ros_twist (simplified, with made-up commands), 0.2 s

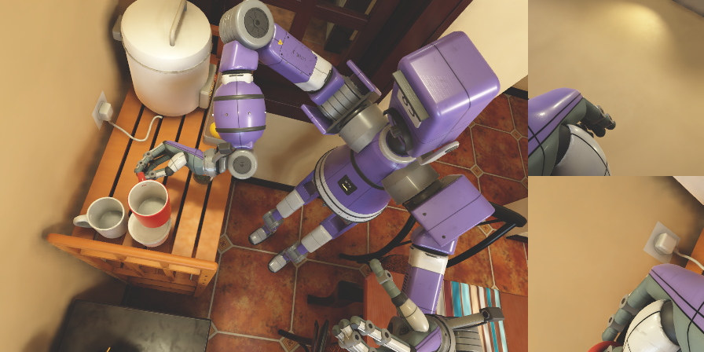R 533 -278 180, 100 1 -8, -1 -97 -25, 5, tips 15 34 124, 22 52 124, 4 57 124, -12 52 121. L 403 145 441, 15 -98 11, -89 -18 -43, 96, tips 15 12 123, 21 -106 124, 4 -106 125, -13 -107 122. Camera 609 23 870, -39 -20 -90, -78 59 21

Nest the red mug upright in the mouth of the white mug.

right_twist: {linear: {x: 0.169, y: -0.118, z: 0.001}, angular: {x: 0.02, y: 0.01, z: -0.01}}
right_gripper: {position: 0.000}
right_thumb: {thumb_x: 0.000, thumb_y: 0.000, thumb_z: 0.000}
right_index: {index_x: 0.000, index_y: 0.000, index_z: 0.000}
right_middle: {middle_x: 0.000, middle_y: 0.000, middle_z: 0.000}
right_ring: {ring_x: 0.000, ring_y: 0.000, ring_z: 0.000}
left_twist: {linear: {x: 0.000, y: 0.000, z: 0.000}, angular: {x: 0.00, y: 0.00, z: 0.00}}
left_gripper: {position: 0.096}
left_thumb: {thumb_x: 0.000, thumb_y: 0.000, thumb_z: 0.000}
left_index: {index_x: 0.000, index_y: 0.000, index_z: 0.000}
left_middle: {middle_x: 0.000, middle_y: 0.000, middle_z: 0.000}
left_ring: {ring_x: 0.000, ring_y: 0.000, ring_z: 0.000}
